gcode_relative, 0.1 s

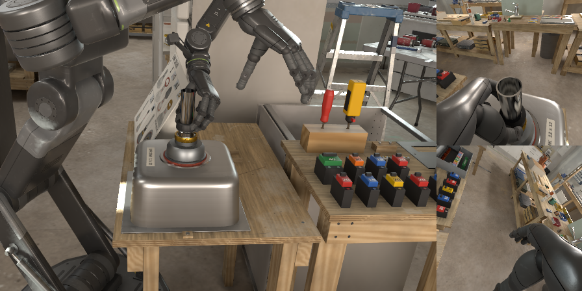R 554 -240 403, -1 0 -100, 100 0 -1, 96, tips 15 -12 123, 21 106 124, 4 106 125, -13 107 122, -28 104 102. L 317 -28 222, -24 -46 -85, -89 46 0, 45, tips 16 -16 125, 24 -76 125, 7 -77 125, -10 -40 61, -21 -39 56. Base. Camera 675 -995 623, -25 88 -41, 95 30 7

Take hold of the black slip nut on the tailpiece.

T2 G91 G1 X0.5 Y-0.6 Z0.1 A0.1 B-0.1 C-10.0 S30.4
T2 M100 (ring) 0.1 0.0 -1.0
T2 M100 (little) -0.6 0.1 -1.6
